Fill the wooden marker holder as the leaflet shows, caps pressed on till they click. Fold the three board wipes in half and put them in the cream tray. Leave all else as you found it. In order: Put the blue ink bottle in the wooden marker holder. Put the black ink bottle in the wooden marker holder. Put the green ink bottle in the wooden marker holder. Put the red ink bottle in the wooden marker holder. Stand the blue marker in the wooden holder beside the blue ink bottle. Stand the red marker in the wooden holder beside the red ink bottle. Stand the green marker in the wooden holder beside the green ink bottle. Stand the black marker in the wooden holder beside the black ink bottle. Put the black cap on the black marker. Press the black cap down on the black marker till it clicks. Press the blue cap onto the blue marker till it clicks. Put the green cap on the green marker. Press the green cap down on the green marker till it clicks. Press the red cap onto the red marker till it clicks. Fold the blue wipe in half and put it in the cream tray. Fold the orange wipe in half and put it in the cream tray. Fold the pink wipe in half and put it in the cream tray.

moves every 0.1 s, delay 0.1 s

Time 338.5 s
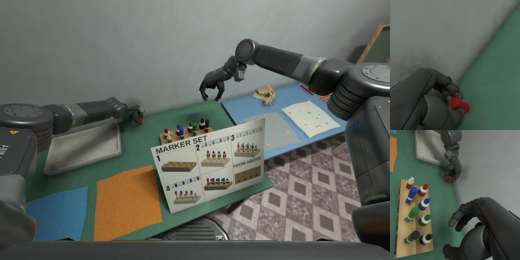C552 R519607377500600500403500526030t515524625i524570625m506569625r490540566l478539559e589549311 L423658392500600500496500400011t515465624i524438625m506439625r490459557l478459552e402565304 E500552

L504470492t501488496l500499499
L508471490499502500500
L511473489499504500500t501487495i499509497m500506497r500499499
L515476487500506500500
L518478485500508500500t501486495
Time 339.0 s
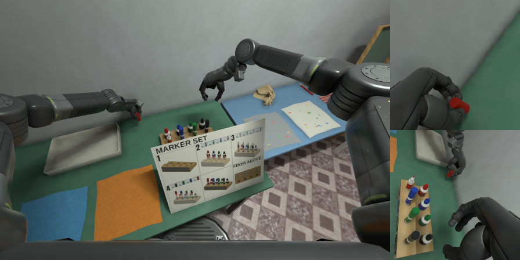C552 R519607377500600500403500526030t515524625i524570625m506569625r490540566l478539559e588549311 L426645388500600500493500400011t515465624i524438625m506439625r490458556l478458551e395557301 E500552

L520480484500509500500
L521480484500509500500e495486497
L521480484500509500500
L522480483499510500500
L522480484499510500500
